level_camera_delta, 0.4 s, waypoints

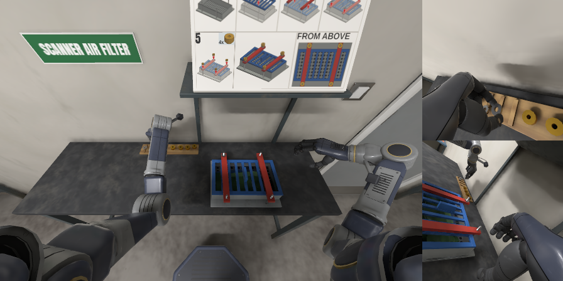R 377 503 340, -31 93 21, -76 -38 53, 65, tips 15 7 124, 21 86 126, 4 87 125, -12 87 122, -28 89 109. L -262 598 520, -1 100 0, 70 1 -71, 8, tips 16 -30 124, 15 -61 126, 7 -45 63, -10 -42 56, -22 -42 51. Base. Head 0 49. Camera 685, 0 75 66, 100 0 0

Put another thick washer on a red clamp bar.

R500500500500500500499t500500500i500500500m500500500r500500500l500500500 L558471491500526499492t501489497i502510497m500500500r500500501l500500500 B500500500
